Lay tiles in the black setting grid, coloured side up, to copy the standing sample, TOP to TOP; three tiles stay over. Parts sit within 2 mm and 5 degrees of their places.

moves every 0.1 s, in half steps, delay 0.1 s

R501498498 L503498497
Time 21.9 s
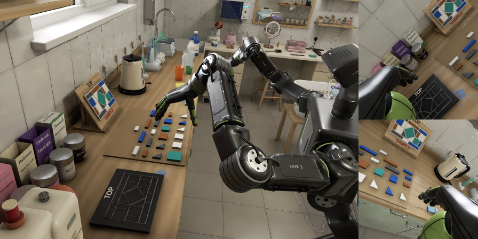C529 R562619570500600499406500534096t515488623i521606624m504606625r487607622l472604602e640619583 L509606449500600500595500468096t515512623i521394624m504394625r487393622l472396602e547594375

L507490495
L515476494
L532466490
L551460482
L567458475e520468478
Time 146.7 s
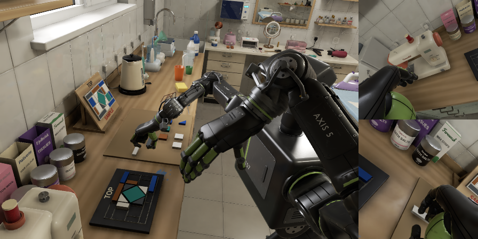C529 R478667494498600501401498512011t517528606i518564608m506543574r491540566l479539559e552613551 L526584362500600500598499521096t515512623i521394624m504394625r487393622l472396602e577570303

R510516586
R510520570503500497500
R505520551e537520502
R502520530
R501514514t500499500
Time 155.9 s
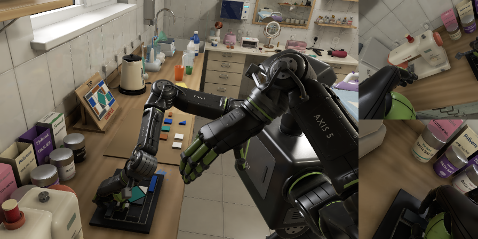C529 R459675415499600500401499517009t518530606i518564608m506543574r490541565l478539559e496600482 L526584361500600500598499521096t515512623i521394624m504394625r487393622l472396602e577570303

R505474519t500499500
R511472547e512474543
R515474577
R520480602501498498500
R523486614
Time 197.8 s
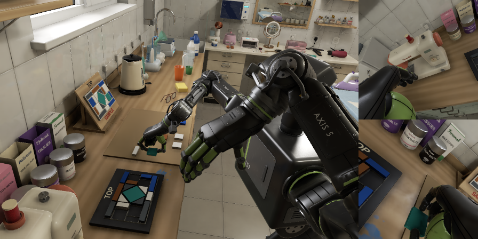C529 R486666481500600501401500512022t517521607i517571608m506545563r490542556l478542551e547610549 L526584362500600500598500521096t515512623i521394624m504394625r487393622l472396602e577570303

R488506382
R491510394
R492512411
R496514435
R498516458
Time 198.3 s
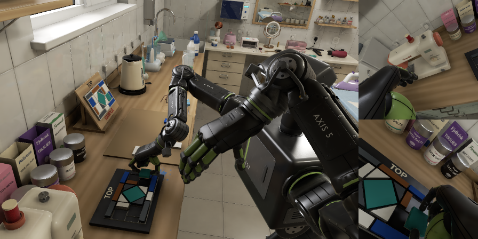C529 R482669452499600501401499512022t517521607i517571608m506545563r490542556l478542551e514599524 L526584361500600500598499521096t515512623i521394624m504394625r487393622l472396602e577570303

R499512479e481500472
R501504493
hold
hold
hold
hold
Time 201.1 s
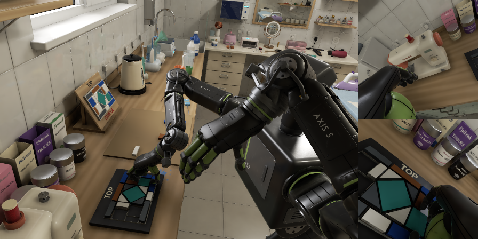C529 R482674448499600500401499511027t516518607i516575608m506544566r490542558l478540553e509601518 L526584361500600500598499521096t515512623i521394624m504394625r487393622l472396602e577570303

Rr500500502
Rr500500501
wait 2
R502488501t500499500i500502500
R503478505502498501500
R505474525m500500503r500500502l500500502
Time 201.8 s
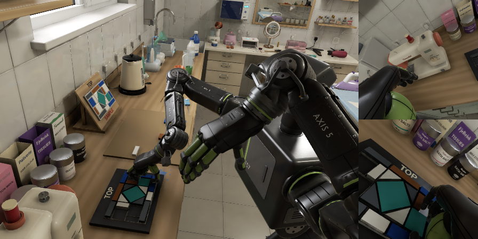C529 R482673448498600500401498511028t516517607i516576608m506544567r490541559l478540554e509601518 L526584361501600500598499521096t515512623i521394624m504394625r487393622l472396602e577570303

R507474552500500500500m500500505r500499504
R509480577m500500505r500499505e568502578
R511486594m500500504r500499503l500500502e589514588
R512488603r500500502e609532594
R512490605r500500502l500500502e623546587
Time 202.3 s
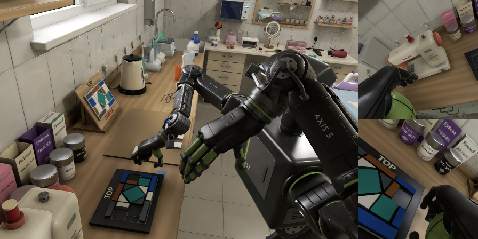C529 R484668467499600500401499511028t516517607i516577608m506544573r490540564l478540557e524601535 L526584361500600500598499521096t515512623i521394624m504394625r487393622l472396602e577570303

R512494605
R514496604
R514496607
R514496607l501499501
R514498607502502501500
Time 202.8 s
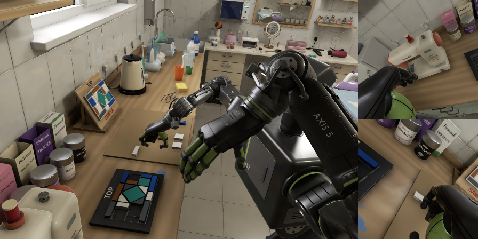C529 R488667497500600500401500511028t516517607i516577608m506544574r490540566l478540558e559617552 L526584362500600500598499521096t515512623i521394624m504394625r487393622l472396602e577570303

R514500607e600550494
R515502608l500499501e590544488
R517502606501500498500e571530486
R517504606e558524485
R517502606503502500500e545520485
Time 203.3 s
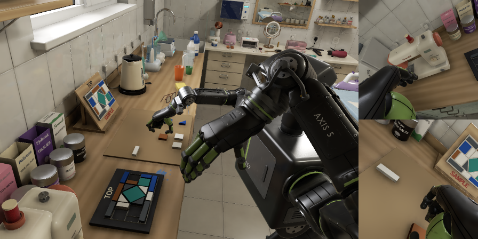C529 R493668526501600499401501512028t516517607i516577608m506544574r490540566l478539560e586630551 L527584362500600500598500521096t515512623i521394624m504394625r487393622l472396602e577570303

R517504606e539514488
R518508605e526508490
R516510601e516508493
R517510594
R515512579501502498500
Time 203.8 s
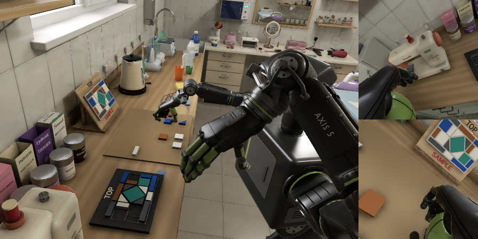C529 R499670555501600499401501512028t516517607i516577608m506544574r490540566l478539560e596634548 L527584362500600500598500521096t515512623i521394624m504394625r487393622l472396602e577570303

R512514564
R507514542
R504514524
R502508510
hold
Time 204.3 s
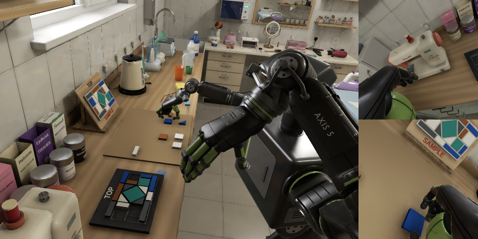C529 R502675569502600499401502513028t516517607i516577608m506544574r490540566l478539560e597634547 L527584362500600500598500521096t515512623i521394624m504394625r487393622l472396602e577570303

hold
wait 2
R498498496
R497498495
hold
hold
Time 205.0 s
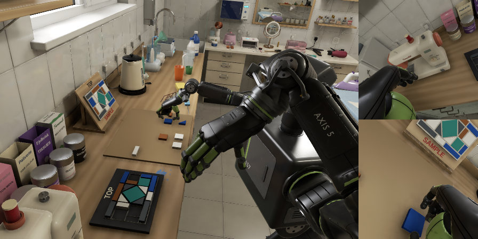C529 R501675568502600500401502513028t516517607i516577608m506544574r490540566l478539560e597634547 L527584362500600500598500521096t515512623i521394624m504394625r487393622l472396602e577570303

hold
R500510497e500510497
R500520497
R498514499
hold
hold
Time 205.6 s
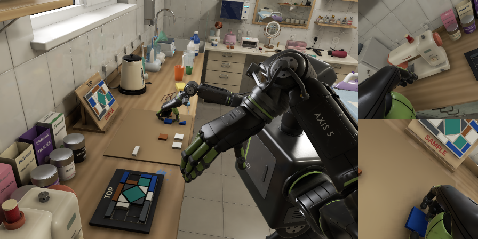C529 R501678568502600500401502513028t516517607i516577608m506544574r490540566l478539560e597635547 L527584362500600500598500521096t515512623i521394624m504394625r487393622l472396602e577570303

hold
Rt500506500i500495500
hold
Ri501495500
Rt500501500i501494500
Rt500500499i500497499r500500499
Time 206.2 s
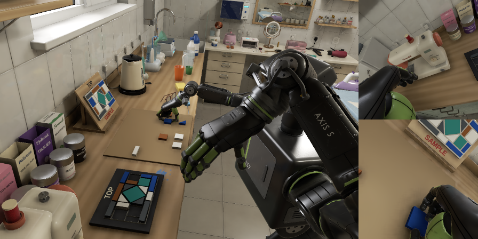C529 R501678568502600500401502513022t516521607i517572608m506544574r490540566l478539560e597635547 L527584362500600500598500521096t515512623i521394624m504394625r487393622l472396602e577570303

Rt500501499i500496498m500500498r500500497l501501498
Rt501505498i501495498m500500497
Rm500500497r500500497l501500497
Rm500500497r500501497l500500498
Rt500506498i501494498m500500497l500500498
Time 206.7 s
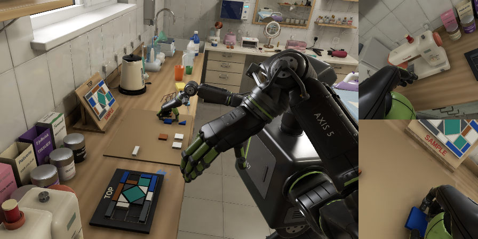C529 R501678568502600500401502513022t517521607i517571608m506544571r490540563l479539557e597635547 L527584362500600500598500521096t515512623i521394624m504394625r487393622l472396602e577570303

Ri501493498m500500497r500501498l500501498
Rt500507498m500500497r500501498l500501498
Rt500508498i501492497m500500497r500501497l500501498
R499492494
R498482490t500509497i501490496m500501498r500501498l500501498
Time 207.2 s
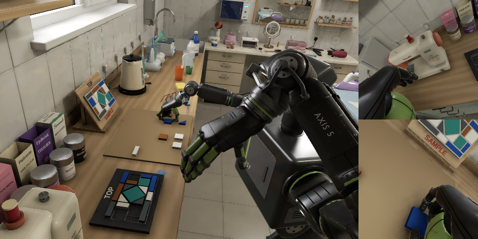C529 R501678568502600500401502513021t517521607i517571608m506544566r490542559l478540554e597635547 L527584362500600500598500521096t515512623i521394624m504394625r487393622l472396602e577570303

R496474476
R491468454m500501498r499501498l500501498
R487468433502500501500e496498502
R483472414e493500502
R480476401499500502500e485494506
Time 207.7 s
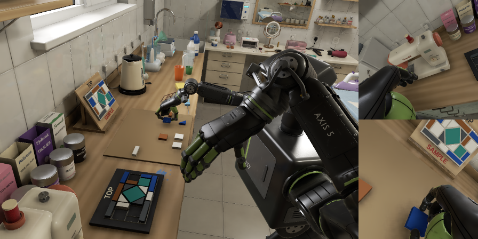C529 R499671559502600500401502513022t517521607i517571608m506545563r490543557l478542551e597634548 L527584362500600500598500521096t515512623i521394624m504394625r487393622l472396602e577570303

R478480394e477490509
R480484391e470490512
R479484390499498502500e459484513
R479488390e449480515
R479490390e433474515
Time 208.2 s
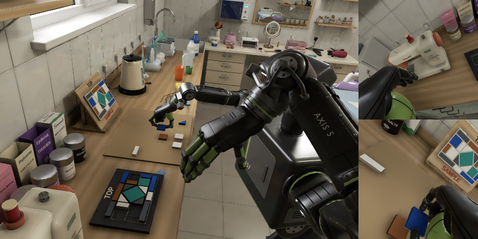C529 R493666531500600500401500513022t517521607i517571608m506545563r490543556l478542551e589631550 L527584362500600500598500521096t515512623i521394624m504394625r487393622l472396602e577570303

R479494390e417466513
R479494390499500502500e410460509
R479494390
R480496391
R480498391
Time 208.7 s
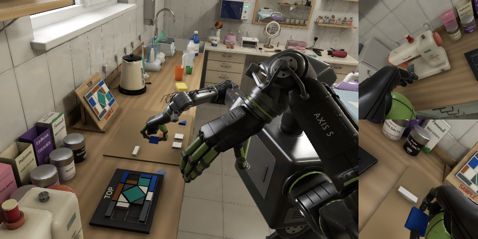C529 R486665501498600501401498513022t517521607i517571608m506545563r490543556l478542551e565620553 L527584362500600500598500521096t515512623i521394624m504394625r487393622l472396602e577570303

R479498393
R480498391
R480498391499500502500e377442426
R479500393e388448416
R481500394e398460404
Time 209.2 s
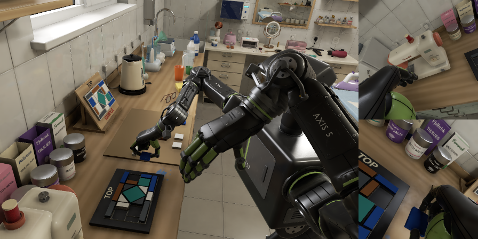C529 R480665471497600501401497513022t517521607i517571608m506545563r490543556l478542551e530603540 L526584362500600500598500521096t515512623i521394624m504394625r487393622l472396602e577570303

R481502394499500502500e410470398
R479502393
R479502393
R481504394500500503500
R481508397
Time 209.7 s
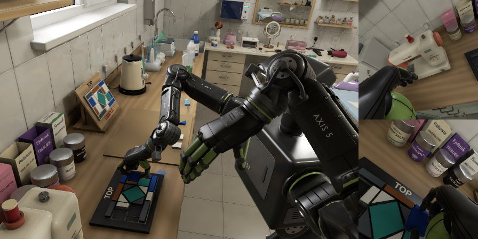C529 R473666441496600500401496513022t517521607i517571608m506545563r490543556l478542551e506596512 L526584361500600500598499521096t515512623i521394624m504394625r487393622l472396602e577570303

R483510401e464504398
R484510412e475504410
R486510429497500503500e484510428
R490512448
R494512467
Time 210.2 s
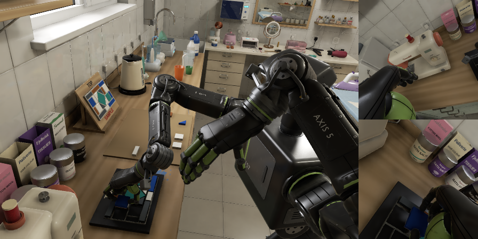C529 R467669415494600500401494513022t517521607i517571608m506545563r490543556l478542551e497597486 L526584361500600500598499521096t515512623i521394624m504394625r487393622l472396602e577570303

R497510482
hold
hold
hold
hold
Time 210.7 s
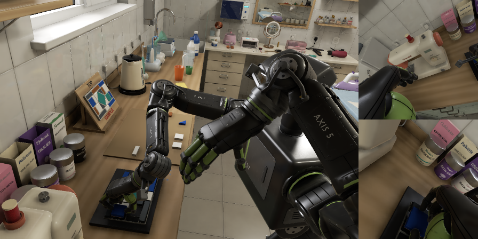C529 R466671410494600500401494513022t517521607i517571608m506545563r490543556l478542551e496600480 L526584361500600500598499521096t515512623i521394624m504394625r487393622l472396602e577570303

hold
R503498505
hold
R503498505
hold
hold
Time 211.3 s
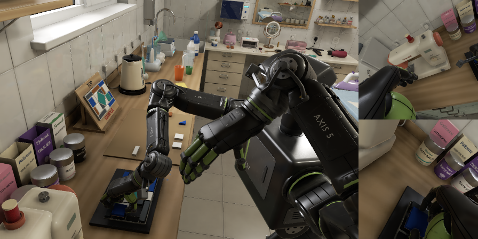C529 R467671411494600500401494513022t517521607i517571608m506545563r490543556l478542551e496599481 L526584361500600500598499521096t515512623i521394624m504394625r487393622l472396602e577570303

R500504503496498502500
R500510503490498502500
R503514503
R502512504
R502506501
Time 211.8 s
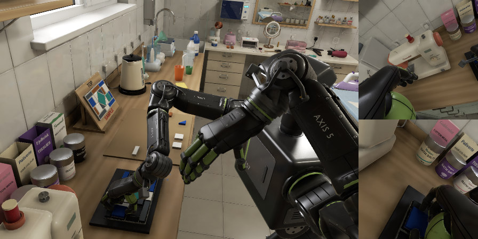C529 R466674411493600496401493512022t517521607i517571608m506545563r490543556l478542551e496601483 L526584361500600500598499521096t515512623i521394624m504394625r487393622l472396602e577570303

hold
hold
hold
Rt500505499i501495499
Rt501500500i500499500
Rt500498500i500502500
